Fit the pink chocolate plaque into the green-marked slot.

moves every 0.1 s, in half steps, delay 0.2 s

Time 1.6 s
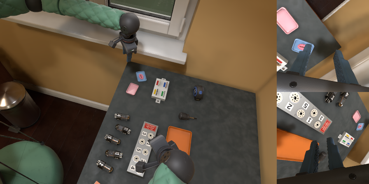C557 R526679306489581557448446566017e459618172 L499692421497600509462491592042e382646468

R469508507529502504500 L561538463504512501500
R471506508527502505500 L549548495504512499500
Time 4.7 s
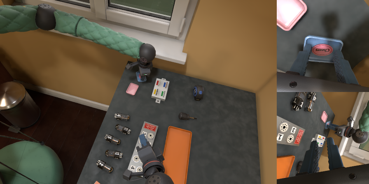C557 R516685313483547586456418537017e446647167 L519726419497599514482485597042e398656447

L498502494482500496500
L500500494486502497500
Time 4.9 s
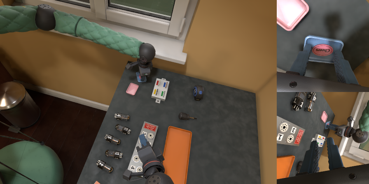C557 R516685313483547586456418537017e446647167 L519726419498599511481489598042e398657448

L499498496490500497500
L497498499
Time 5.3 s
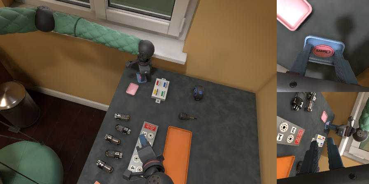C557 R516685314483547586456418537017e446647167 L519727418500600500482500598042e396660449

hold
L497500499
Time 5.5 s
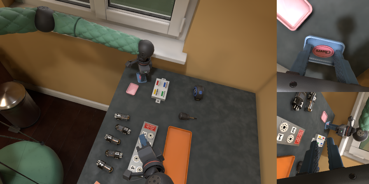C557 R516685313483547586456418537017e446647167 L519727418500600500481500598042e395660449

L497498499500502500495
hold
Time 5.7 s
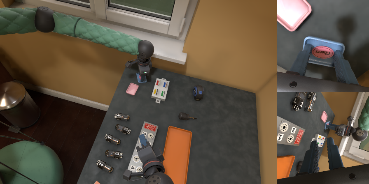C557 R516685314483547586456418537017e446647167 L519728418500600500481500598042e395660449

L498498501500500500500
hold
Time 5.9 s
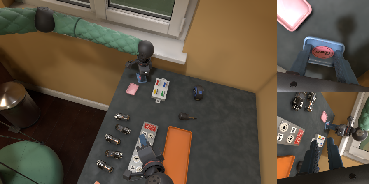C557 R516685314483547586456418537017e446647167 L519728418500600500482500598042e395660449

R496496501500498500500 L498496501
R498498513500496500500e531472516 L497490499
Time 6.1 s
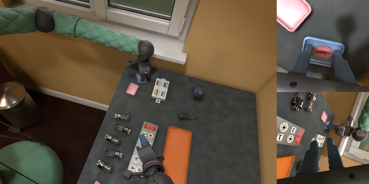C557 R516685314483547586456418537017e446647167 L519728418500600500482500598039e395660448

R502498523498494501500e547454525 L497482499
R506500523498494501500e546466528 L498478501501502497500
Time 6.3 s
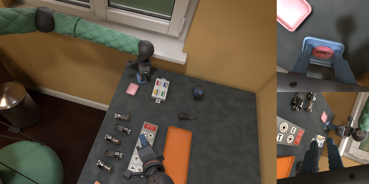C557 R516685314483547586456418536017e447647167 L519728418500600500482500598039e395660448

R506500521498494501500 L496480501501504496500
R503500520500494500500 L496482499501504496500
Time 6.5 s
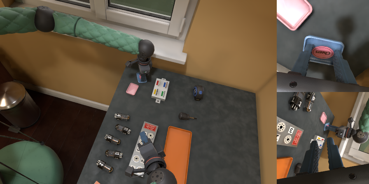C557 R517685317480548586455418536017e451642169 L519726418500600500482500598039e395660449

R503498520e513570531 L498480501501504496500
R504500522500496500500e510588535 L500482500501504496500
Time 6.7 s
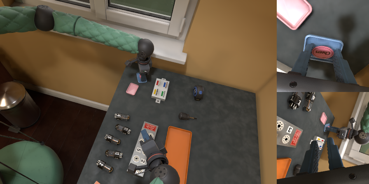C557 R518686319478548585455418535017e454639171 L519724418502600500484500599039e395659450

R504500522498494501500e512588540 L500482500501504496500
R506500523497494499500e514584544 L497482499499504496500
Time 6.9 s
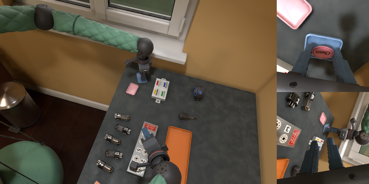C557 R519686322477548585454418534017e456647174 L519722418504600501485500599039e394658451

R511502536497492499500e519604563 L501476496498508490500
R516506551497488499500e524632591 L502472489501514485500
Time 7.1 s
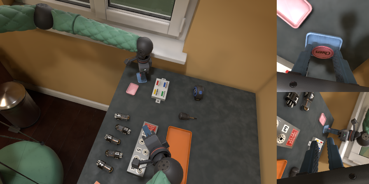C557 R520686325475549584453418534017e457654178 L519721418505600500487500599039e394658452

R521508565496484499500e533636614 L505468483501518480500
R525508574496482499500e545606624 L508470474501522478500
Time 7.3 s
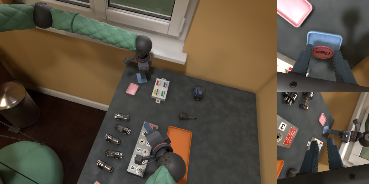C557 R521687328472549582452418533017e458659181 L519719417509600500489501599039e393658453

R526508578496482499500e553570623 L510476462500522477500
R527508582494482500500 L512476451501524474500
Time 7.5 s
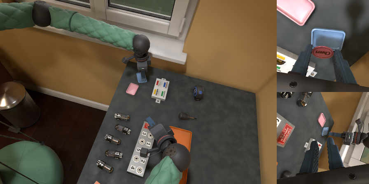C557 R524688335467551580450419531017e461672191 L520716415516599500496501600039e391657455

R529510587494480500500 L514476446502526471500
R533510590494478500500 L514476444502526471500e502512493
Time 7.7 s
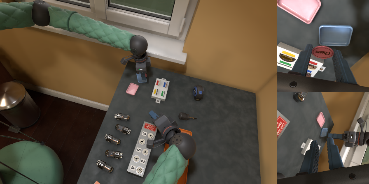C557 R527690343462552577449419529017e466679202 L522714411524597499505500600039e390658456

R533512590494478500500 L514476444501526472500e502510493
R528514590494478500500 L513476442501526472500e502512493
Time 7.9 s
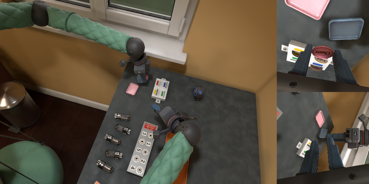C557 R530691353456553572447420527017e471683215 L524712405533594497514498599039e389658457

R523516592493478498500 L514478440501528472500
R510522586493478498500 L513478442501526472500
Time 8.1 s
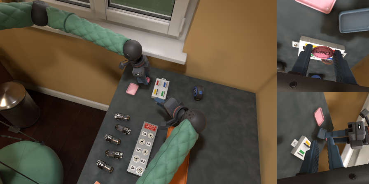C557 R535693364449555566445420523017e479685235 L526709398544590493525495597039e388659458

R494526579493478498500 L513476447501524474500
R484528557496484499500 L508480457501520478500
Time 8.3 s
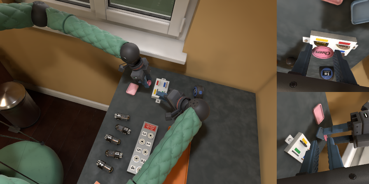C557 R536695371445556562443420521017e481685241 L527708394549586490532493595039e387660458

R481520537497488499500 L504484469501514485500
R485512518 L500490481501508491500
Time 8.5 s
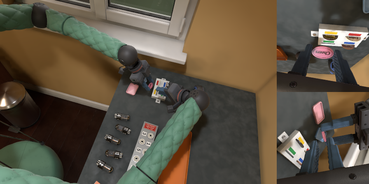C557 R535699380439557555442421518017e484685256 L529706388557581485540489591039e387662457

R492502507 L499494492501504496500
hold
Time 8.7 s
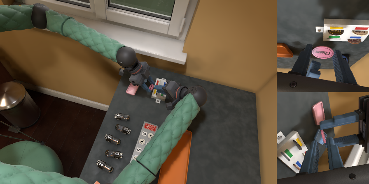C557 R534700382438558553441421516017e484686258 L529705386559579484542487590039e387663457

hold
L496496501
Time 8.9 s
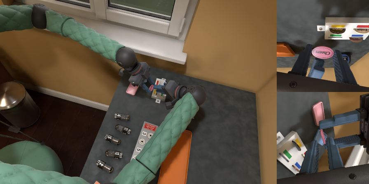C557 R534701382438558553441421516017e484686259 L529705385559579483543486589039e387663457

R496496501
hold
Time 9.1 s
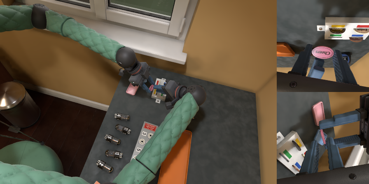C557 R534701383438558553441421517017e484686259 L529705385559579483543487589039e386663457

R494494500
R494492500
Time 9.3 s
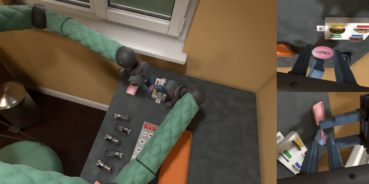C557 R534701383438558553441421517017e484686259 L529705385559579483543487589039e386663458

hold
hold
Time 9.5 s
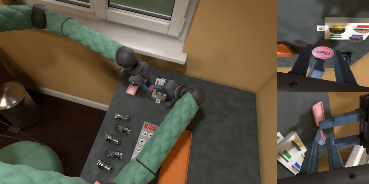C557 R533701383438558553441421517017e484686258 L529705385559579483543487589039e386663458

hold
R494500502
R491504505
R486510509
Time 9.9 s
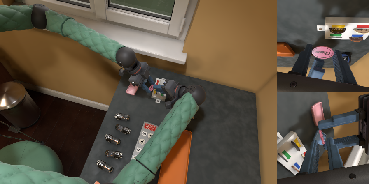C557 R533700383438558553441421517017e484686258 L529705385559579483543487589039e386663458

R483512512
R483510512
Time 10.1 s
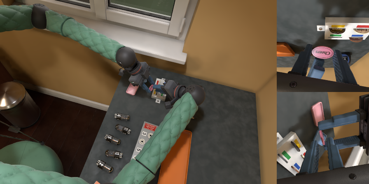C557 R533701383438558553441421517017e484687259 L529705385559579483543487589039e386663458

R488506509
hold
